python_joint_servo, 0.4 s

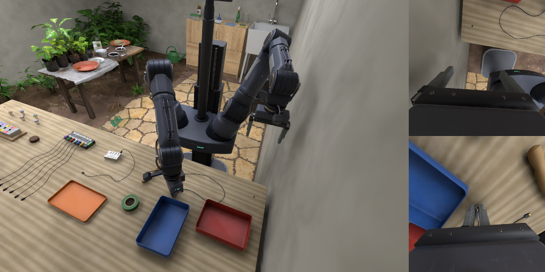R joints -40 58 -18 76 -2 57 79, 506 48 812, 0 0 -100, -75 -67 0, 10. L joints 7 -14 0 106 -20 85 -6, 291 339 1036, 0 0 -100, 0 -100 0, 110. Torso joints 423. Camera 894 246 1515, -73 -17 -67, -29 96 7
right.servo_j([-0.704, 1.016, -0.316, 1.325, -0.043, 0.996, 1.379])
right.gripper.move(0.010)
left.servo_j([0.125, -0.240, -0.004, 1.852, -0.349, 1.489, -0.108])
left.gripper.move(0.110)
torso.move(0.423)

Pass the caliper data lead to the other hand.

right.servo_j([-0.710, 1.011, -0.317, 1.320, -0.044, 1.006, 1.382])
right.gripper.move(0.000)
left.servo_j([0.121, -0.237, 0.003, 1.842, -0.347, 1.499, -0.101])
